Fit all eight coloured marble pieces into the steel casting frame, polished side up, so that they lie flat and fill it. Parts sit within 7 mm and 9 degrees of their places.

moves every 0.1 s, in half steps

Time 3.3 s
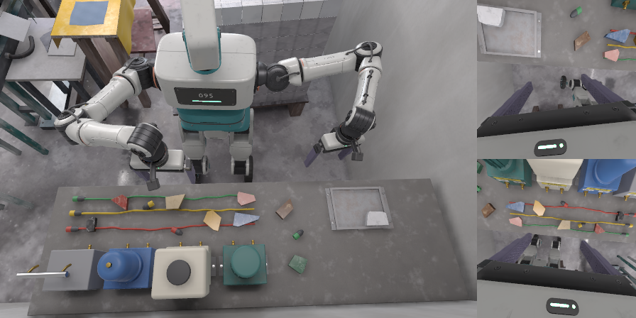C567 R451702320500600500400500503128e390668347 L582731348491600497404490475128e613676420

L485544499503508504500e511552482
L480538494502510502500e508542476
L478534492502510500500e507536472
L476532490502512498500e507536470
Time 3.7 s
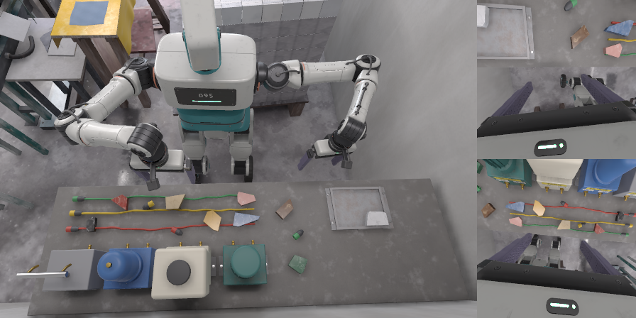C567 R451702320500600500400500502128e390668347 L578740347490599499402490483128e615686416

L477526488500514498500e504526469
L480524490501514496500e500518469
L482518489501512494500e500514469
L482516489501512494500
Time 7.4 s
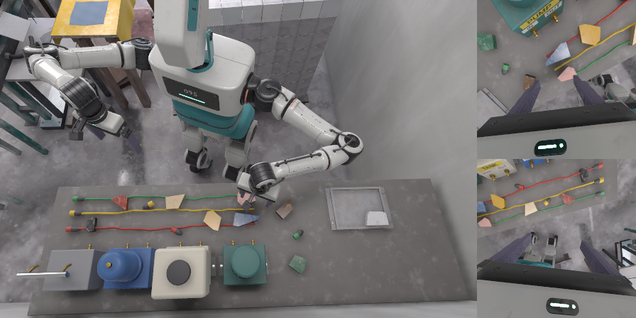C567 R405703354500600499407500537128e356661400 L517747316500600500407500537087e589693343

R442498601e450490611 L383500508
R449500587e460512587 L381502508
R466500557 L381502507
R483500530 L381500505
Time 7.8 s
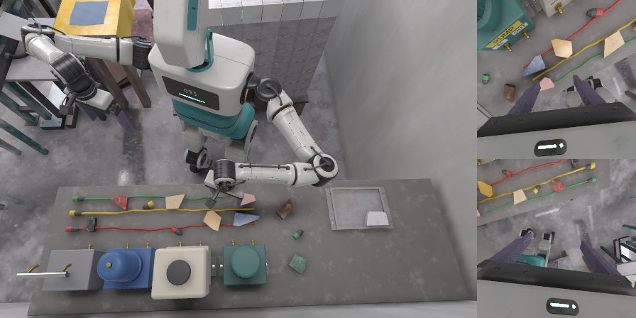C567 R396703370500600499407501537128e347662420 L491747318501600501407501537087e567695325

R494500511 L383500506
L381500507498500502500
L381504507
L381510508e388496481
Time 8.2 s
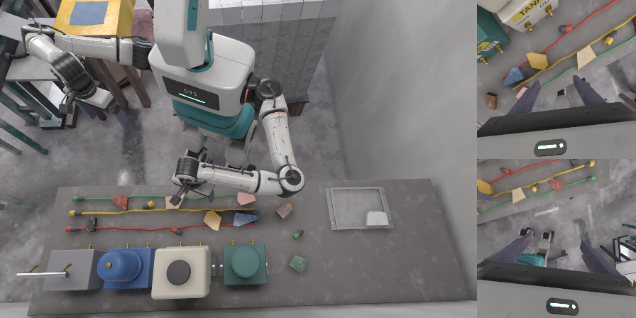C567 R396703371500600500407500537128e347662421 L465747320501600500407501536087e541696316

L383528506e388504491
L385546506e392516500
L401566505e410524507
L421576503
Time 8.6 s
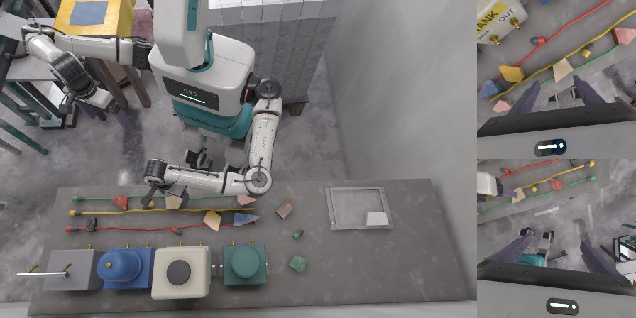C567 R396703371500600500407500537128e347662421 L442759322501600500407501536087e518698316

L451574501
L478562500
L493540497
L500520498
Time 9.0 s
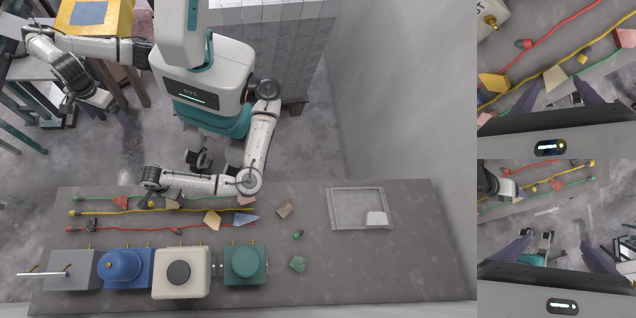C567 R396703371500600500407500537128e347662421 L437770322500600500407500536087e512704318

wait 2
L500500500
hold
L500502500
L500508500
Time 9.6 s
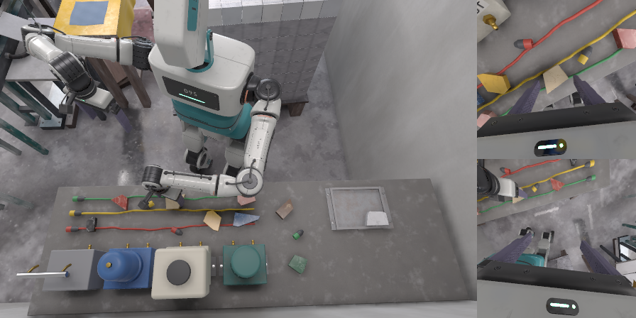C567 R396703371500600500407500537128e347662421 L437770322500600500407500536087e512705318

L500516500
L500526500500498500500
L500532500
L502526498
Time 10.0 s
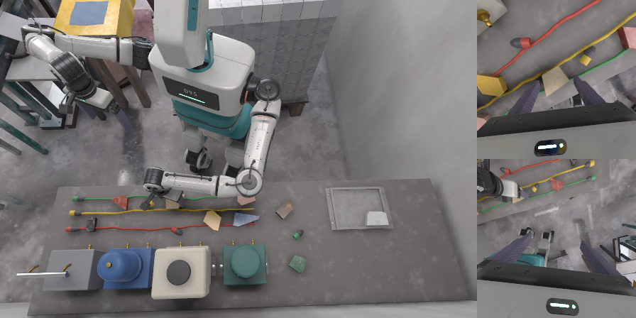C567 R396703371500600500407500537128e347662421 L437775322500600500407500536087e512708319

L502516498
L500508500
hold
hold
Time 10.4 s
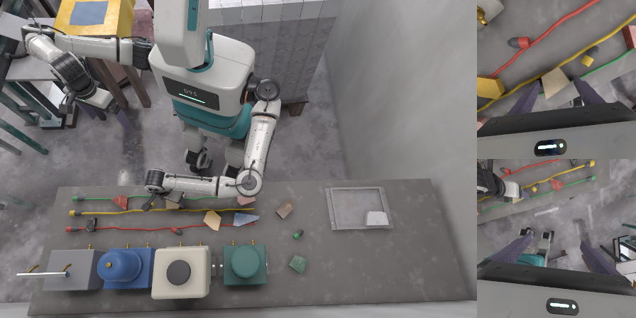C567 R396703371500600500407500537128e347662421 L437778322500600500407500536087e512709319

L500498500500500500460
L500498500500500500460
L500500500500500500460
L500500500
L500500500500500500460
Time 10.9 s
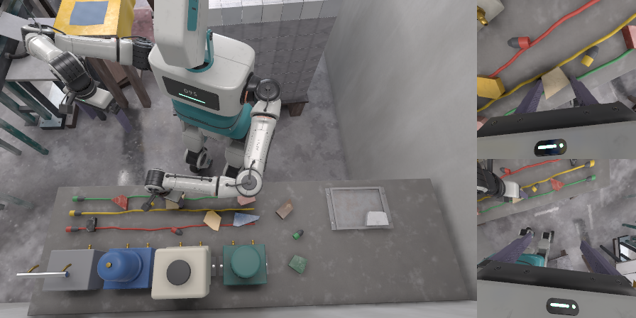C567 R396703371500600500407500537128e347662421 L437778322500600500407500536070e512709319

L500500500500500500490
L500500500500500500490
L500494500500500500490
L500488500
L500478500
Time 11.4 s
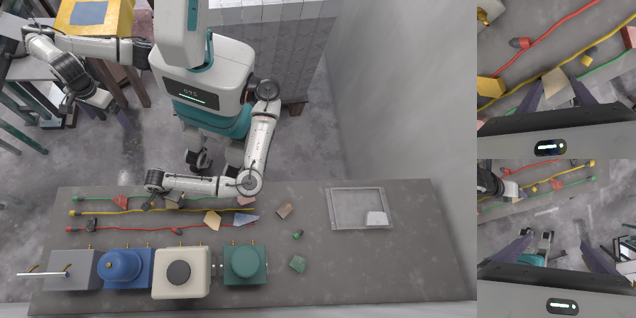C567 R396703371500600500407500537128e347662421 L437776322500600500407500536070e512708319

L500474500
L500474500
L500476500
L500484500
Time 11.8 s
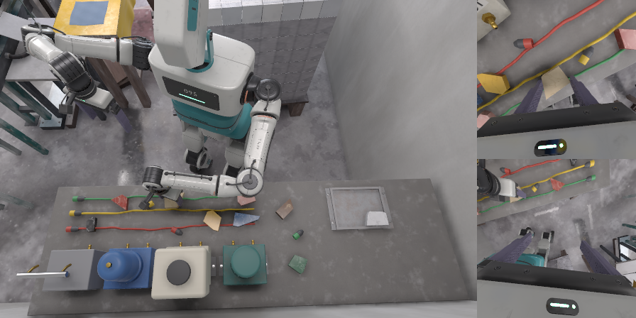C567 R396703371500600500407500537128e347662421 L437771322500600500407500536070e512706318

L500492500
hold
hold
hold
L508492500500498500500
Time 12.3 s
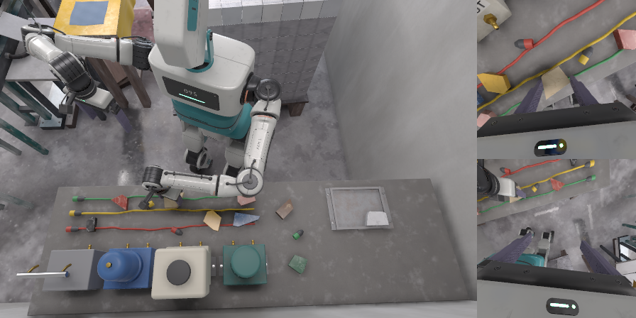C567 R396703371500600500407500537128e347662421 L437770322500600500407500536070e512706318

L520484498500496500500
L550470495500488500500
L580460493502480498500e573478488
L604462490502476498500e596478492
